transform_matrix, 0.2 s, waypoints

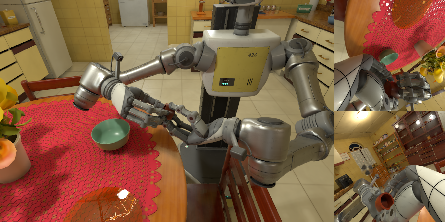R 522 -316 282, 1 93 -37, 98 6 18, 37, tips 14 22 134, 25 76 135, 6 75 136, -11 69 131. L 525 -296 273, -42 -81 42, 22 36 91, 34, tips 14 -24 134, 25 -74 135, 7 -76 135, -11 -69 131. Camera 909 -280 564, -80 -5 -59, -5 100 -2
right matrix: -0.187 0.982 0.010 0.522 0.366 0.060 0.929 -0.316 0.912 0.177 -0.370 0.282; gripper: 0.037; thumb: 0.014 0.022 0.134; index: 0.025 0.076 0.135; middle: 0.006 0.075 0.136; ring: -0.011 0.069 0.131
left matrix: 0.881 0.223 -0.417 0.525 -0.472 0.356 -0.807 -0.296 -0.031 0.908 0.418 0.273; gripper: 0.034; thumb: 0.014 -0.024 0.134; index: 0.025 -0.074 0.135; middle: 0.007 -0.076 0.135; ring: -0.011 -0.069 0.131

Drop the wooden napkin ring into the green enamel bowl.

right matrix: -0.177 0.983 0.041 0.517 0.417 0.037 0.908 -0.339 0.892 0.178 -0.416 0.287; gripper: 0.043; thumb: 0.014 0.019 0.134; index: 0.025 0.079 0.135; middle: 0.006 0.077 0.136; ring: -0.011 0.073 0.131
left gripper: 0.019; thumb: 0.014 -0.035 0.132; index: 0.024 -0.067 0.133; middle: 0.007 -0.073 0.134
